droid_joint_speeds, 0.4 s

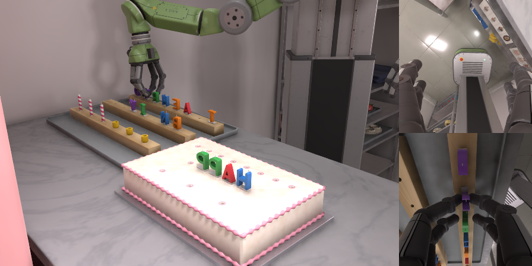R joints 100 -7 54 53 134 138 -104, 38 -597 63, 12 12 -99, -69 72 0, 5, tips 18 -10 147, 18 11 147, -18 19 147, -18 -19 147. L joints -20 -44 86 71 120 148 -130, 378 86 160, 0 0 -100, 0 -100 0, 126, tips 18 74 147, 18 -74 147, -18 -74 147, -18 74 147. Torso joints 814. Base. Camera 1308 -376 414, -93 -5 -36, -4 100 -1

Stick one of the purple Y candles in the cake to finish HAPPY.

[0.00, -0.06, 0.23, -0.05, -0.17, 0.23, -0.16, 1.00, 0.000, 0.000, 0.000, 0.000, 0.000, 0.000, 0.000, 0.000, 0.000, 0.000, 0.000, 0.000, 0.00, 0.00, 0.00, 0.00, 0.00, 0.00, 0.00, 0.00, 0.000, 0.000, 0.000, 0.000, 0.000, 0.000, 0.000, 0.000, 0.000, 0.000, 0.000, 0.000, 0.000, 0.000, 0.000, 0.000]
